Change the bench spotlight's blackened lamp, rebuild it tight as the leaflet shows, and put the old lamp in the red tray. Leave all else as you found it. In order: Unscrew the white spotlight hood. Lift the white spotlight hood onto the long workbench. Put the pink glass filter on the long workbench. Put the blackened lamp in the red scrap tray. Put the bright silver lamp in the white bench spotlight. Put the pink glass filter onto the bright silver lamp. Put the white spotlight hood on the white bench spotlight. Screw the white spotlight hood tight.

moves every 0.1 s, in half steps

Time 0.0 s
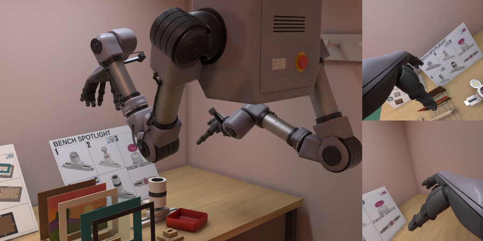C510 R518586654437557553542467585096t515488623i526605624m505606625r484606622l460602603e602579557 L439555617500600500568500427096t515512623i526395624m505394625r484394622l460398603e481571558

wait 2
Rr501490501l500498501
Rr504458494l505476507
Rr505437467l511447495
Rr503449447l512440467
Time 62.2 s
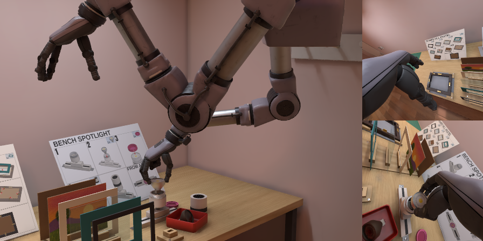C510 R477620631502600505401502490042t515518624i523575625m505575625r488542556l472539551e575552611 L433523526500600500599500487096t515512623i526395624m505394625r484394622l460398603e503540508

R497506499499502498500
R497510499
R500512500
R500510500502500499500
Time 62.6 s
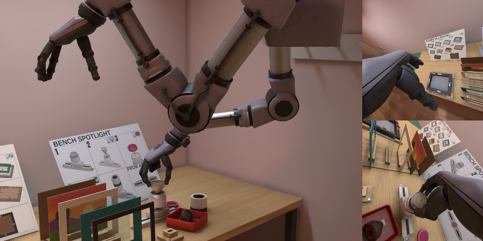C510 R476623631503600504401503490042t515518624i523575625m505575625r488542556l472539551e574553610 L433523526500600500599500487096t515512623i526395624m505394625r484394622l460398603e503540508

R500510500
R500512500
R500512500
R500510500
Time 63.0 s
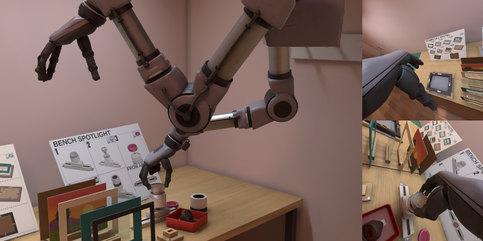C510 R476625631503600505401503491042t515518624i523575625m505575625r488542556l472539551e573553609 L433523526500600500599500487096t515512623i526395624m505394625r484394622l460398603e503540508

R500508500
R500506500
R500506500
R500500500
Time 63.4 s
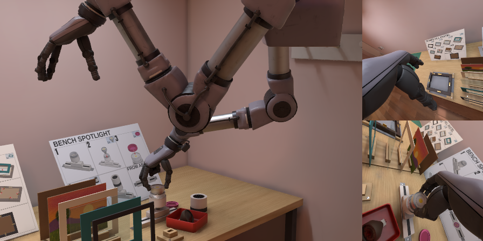C510 R476626631503600505401503490042t515518624i523575625m505574625r488542556l472539551e572553609 L433523526500600500599500487096t515512623i526395624m505394625r484394622l460398603e503540508

hold
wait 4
R500504500
R500508500
R502512499
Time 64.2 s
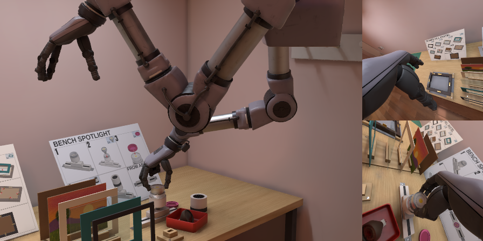C510 R476626631503600505401503490042t515517624i523574625m505574625r488542556l472539551e572553609 L433523526500600500599500487096t515512623i526395624m505394625r484394622l460398603e503540508

R502514499
R502516499
R503518501
hold
hold
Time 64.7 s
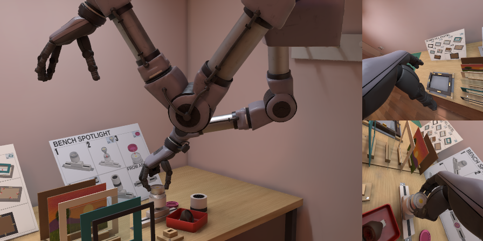C510 R476626631502600505400503491042t515516624i523573625m505573624r488542556l472539551e572553609 L433523526500600500599500487096t515512623i526395624m505394625r484394622l460398603e503540507

R503508501t503534491i499485497m500486496r500501500l500501500
R503502501t503531492i499487497m500487496
R503500501t502529493i499487498m500488497
R503498501t502527494i499488498m500488497
